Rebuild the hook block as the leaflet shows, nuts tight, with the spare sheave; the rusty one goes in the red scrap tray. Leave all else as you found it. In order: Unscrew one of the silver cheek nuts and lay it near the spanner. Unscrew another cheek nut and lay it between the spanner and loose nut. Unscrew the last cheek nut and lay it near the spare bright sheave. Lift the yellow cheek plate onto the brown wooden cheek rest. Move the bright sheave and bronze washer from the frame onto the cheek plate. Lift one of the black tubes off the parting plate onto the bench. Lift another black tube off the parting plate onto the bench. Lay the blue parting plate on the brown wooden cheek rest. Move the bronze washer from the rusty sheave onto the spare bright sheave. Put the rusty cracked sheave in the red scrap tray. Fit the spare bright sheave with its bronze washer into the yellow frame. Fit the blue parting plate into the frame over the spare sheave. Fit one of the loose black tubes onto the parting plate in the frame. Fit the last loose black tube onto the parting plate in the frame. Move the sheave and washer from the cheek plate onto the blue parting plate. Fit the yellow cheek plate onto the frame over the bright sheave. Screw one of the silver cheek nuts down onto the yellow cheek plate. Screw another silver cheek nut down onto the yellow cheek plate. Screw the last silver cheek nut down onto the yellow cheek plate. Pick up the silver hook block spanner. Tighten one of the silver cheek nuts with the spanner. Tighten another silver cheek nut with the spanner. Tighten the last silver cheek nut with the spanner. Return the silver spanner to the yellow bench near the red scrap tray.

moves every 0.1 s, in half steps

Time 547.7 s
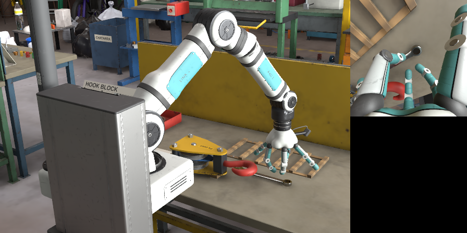C521 R583695624500600500441500419033t500476646i613464629m515520646r485520646l387463629e523562581

hold
R496516500502502501500
R492532502
R495538501500502500500
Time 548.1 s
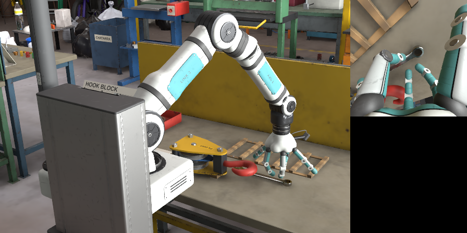C521 R582699625499600500440500420032t500476646i613464629m515519646r486520646l387463629e524564581

R499532502
R498528499
R498522499
hold
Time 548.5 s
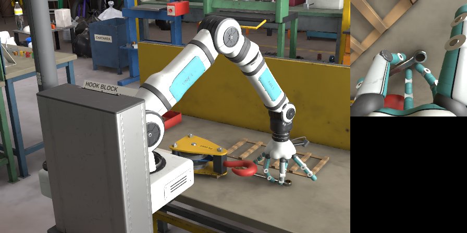C521 R582705625500600500440500420032t500476646i613464629m515519646r486520646l387463629e527567583

R499502497
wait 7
Rt500503500m498498500r502498500
Rt500504500m497496500r503496500
Rt500504500
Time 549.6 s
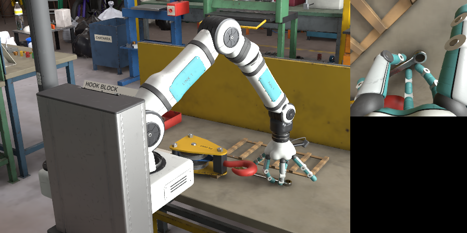C521 R582705625500600500440500420028t500478646i613464629m513518647r487518647l387463629e527568583

Rt500504500m497496500r503496500
Rt500504500m497496500r503496500
Rt500504500m497496500r503496500
Rt500504500m500501500r503496500
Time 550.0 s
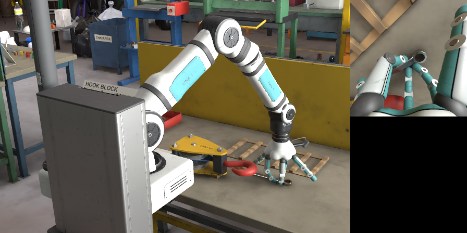C521 R582705625500600500440500420020t500483646i613464629m511515647r490514647l387463629e527568583

Rt500501500m499499499r501499499
Rt500504497i499500501m497495497r502496497l502501502
Rt500505497i496501503r503496497l505502505
Ri496501504m497495498r503495498l506502505
Ri495501504m498497499l506502505
